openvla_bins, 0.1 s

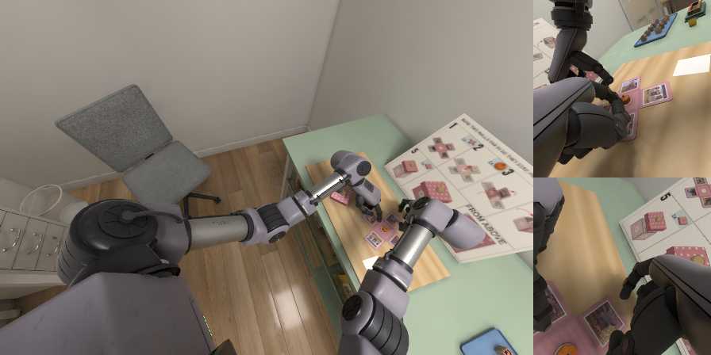R 491 151 653, -4 55 84, 48 -72 50, 24, tips 15 19 109, 23 73 110, 5 44 74, -11 40 66, -27 38 59. L 360 127 676, 11 69 72, -84 -32 43, 0, tips 32 -78 94, 26 -110 122, 5 -40 64, -11 -37 59, -27 -36 54. Base. Camera 680, 0 -50 -87

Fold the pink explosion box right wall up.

130 130 132 127 131 131 66 128 128 128 128 128 128 128 128 128 128 128 128 128 128 128 130 131 130 128 128 128 0 128 128 128 128 128 128 128 128 128 128 128 128 128 128 128 128 128 128
